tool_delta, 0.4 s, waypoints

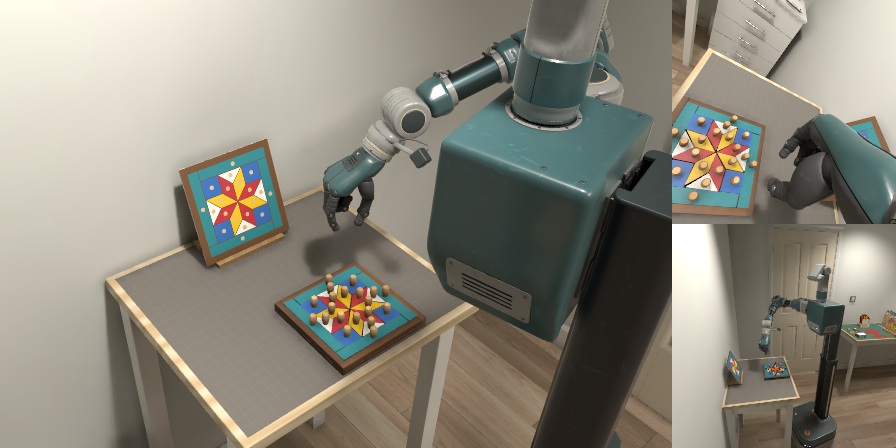R 45 762 1008, 0 100 0, -93 0 -37, 16, tips 15 25 125, 16 68 126, 6 44 74, -10 40 66, -22 39 59. Camera 923, 2 61 80, 100 -3 0

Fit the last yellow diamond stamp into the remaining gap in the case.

R489497500500500515499t500500500i500500500m499500500r500500499l501501500
